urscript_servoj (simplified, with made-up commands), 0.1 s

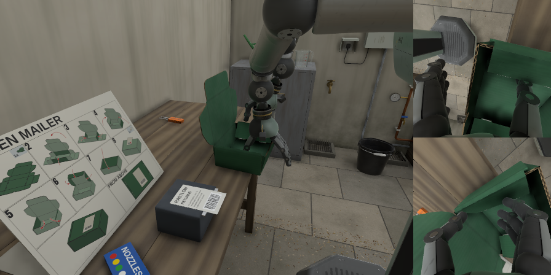R joints 95 20 -114 110 -68 -25 34, 528 -77 89, 38 -2 -93, -74 59 -31, 56, tips 0 -37 145, 23 46 147, 0 36 146, -23 37 146. L joints 92 15 -119 95 -64 7 -8, 455 67 28, -14 1 -99, 99 5 -14, 126, tips 0 75 145, 23 -74 147, 0 -74 147, -23 -74 147. Torso joints 819. Base. Camera 384 833 460, 31 -85 -43, -94 -34 -1
right: servoj([1.6561, 0.3576, -1.9811, 1.9122, -1.1906, -0.4357, 0.5933])
right: rq_move(142)
right: set_thumb([0.000, -0.037, 0.145])
right: set_index([0.023, 0.046, 0.147])
right: set_middle([0.000, 0.036, 0.146])
right: set_ring([-0.023, 0.037, 0.146])
left: servoj([1.6059, 0.2673, -2.0730, 1.6640, -1.1096, 0.1270, -0.1346])
left: rq_move(0)
left: set_thumb([0.000, 0.075, 0.145])
left: set_index([0.023, -0.074, 0.147])
left: set_middle([0.000, -0.074, 0.147])
left: set_ring([-0.023, -0.074, 0.147])
set_torso([0.819])
set_base([0.000, 0.000, 0.0000])

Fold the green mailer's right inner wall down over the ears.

right: servoj([1.6416, 0.3736, -1.9721, 1.9090, -1.1935, -0.4435, 0.6634])
right: rq_move(140)
right: set_thumb([0.000, -0.038, 0.145])
right: set_index([0.023, 0.036, 0.146])
right: set_middle([0.000, 0.037, 0.146])
right: set_ring([-0.023, 0.036, 0.146])
left: servoj([1.5877, 0.2595, -2.0824, 1.6111, -1.1144, 0.1808, -0.1663])
left: set_thumb([0.000, 0.072, 0.147])
left: set_index([0.023, -0.074, 0.146])
set_base([0.000, 0.000, -0.0001])
